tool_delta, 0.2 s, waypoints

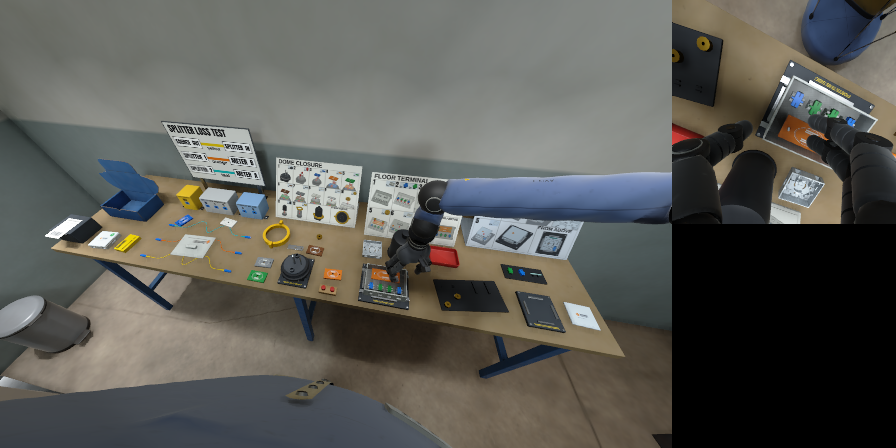R 255 746 432, 0 100 -1, -98 0 -20, 72, tips 0 -53 176, 15 41 178, -15 42 178. Base. Camera 850, 0 74 67, 100 0 0

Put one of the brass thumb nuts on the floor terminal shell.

R517478500500500481479t500512500i500489500m500488500 B500500500
